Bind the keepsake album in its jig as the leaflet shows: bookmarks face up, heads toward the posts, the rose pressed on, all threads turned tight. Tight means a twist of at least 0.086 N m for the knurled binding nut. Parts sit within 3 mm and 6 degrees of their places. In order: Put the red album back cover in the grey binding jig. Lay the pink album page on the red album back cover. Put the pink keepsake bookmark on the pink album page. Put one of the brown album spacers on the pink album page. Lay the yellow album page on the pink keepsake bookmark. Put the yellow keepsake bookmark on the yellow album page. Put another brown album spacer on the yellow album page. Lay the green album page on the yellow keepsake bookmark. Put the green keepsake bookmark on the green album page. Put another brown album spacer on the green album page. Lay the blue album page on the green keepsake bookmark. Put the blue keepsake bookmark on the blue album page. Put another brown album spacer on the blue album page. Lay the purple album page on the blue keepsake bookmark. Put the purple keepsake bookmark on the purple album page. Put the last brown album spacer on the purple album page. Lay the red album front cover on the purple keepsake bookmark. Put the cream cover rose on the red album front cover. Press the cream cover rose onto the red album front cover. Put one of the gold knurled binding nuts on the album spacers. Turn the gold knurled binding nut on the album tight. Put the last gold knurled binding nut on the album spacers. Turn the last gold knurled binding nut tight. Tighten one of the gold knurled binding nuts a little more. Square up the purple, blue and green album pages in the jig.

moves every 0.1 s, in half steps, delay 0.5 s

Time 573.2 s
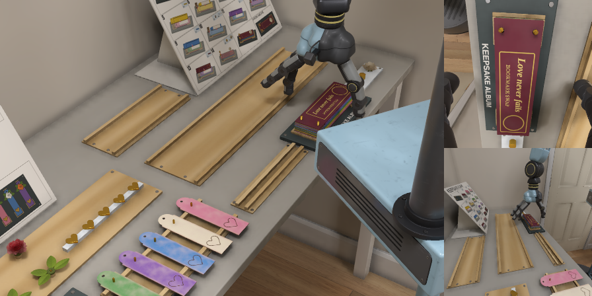C536 R550695560500600500416500554139t500417677i530624657m500579678r470624657e559518516

R517500523t500508499m500489500
R516500527t500509500m500488500
R518500529t500509500m500488499
R522500531t500509500m500488494
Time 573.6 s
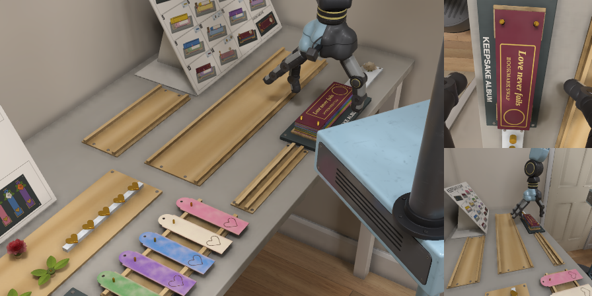C536 R552694562500600500416500554117t500425677i530624657m500566678r470624657e560519517

R522500533t500509500m500488489
R522500533500500502500t500510500m500489485
R524500536t500510500m500490487
R526500538t500510499m500490492
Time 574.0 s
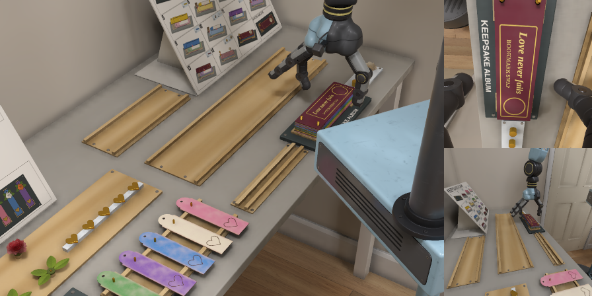C536 R556694568499600500416499554095t500434676i530624657m500553678r470624657e563519521

R526500538502500500500t500510494m500497497
R526500540t500511489m500497499
R526500540t500511485m500497500
R526500540502500502500t500510487
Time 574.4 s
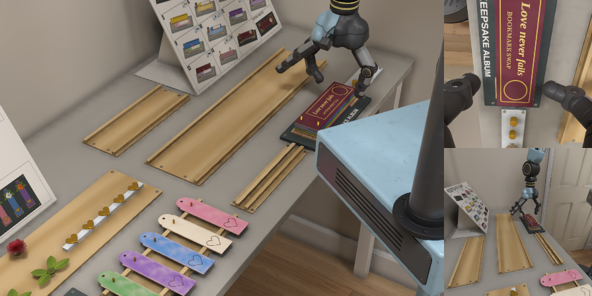C536 R560694575499600500416499554070t500444676i530624657m500537665r470624657e567521525

R526500540t500510491
R528498540t500507497
R526500540t500497505i500499501m500496499r500499501
R526500540t500494503i500501499m500499500r500501500
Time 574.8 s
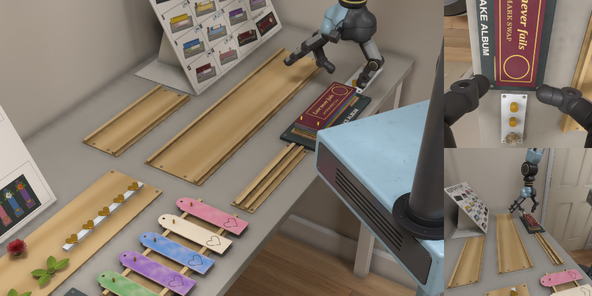C536 R565694582498600501416498554053t500455671i530624657m500531660r470624657e569522528

R526500540t500498499
R526500538502500502500t500503497
R524500536m500501500
R524500536m500501500e509510517
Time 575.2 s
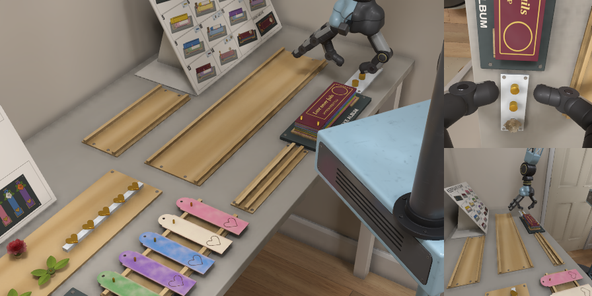C536 R571694590497600501416497554037t500467657i530624657m500528660r470624657e573524532

R522500533t500503499e505512516
R520500533t500504500e509510515
R522500531t500503500e513510515
R520500529502500502500t500502500e513510515
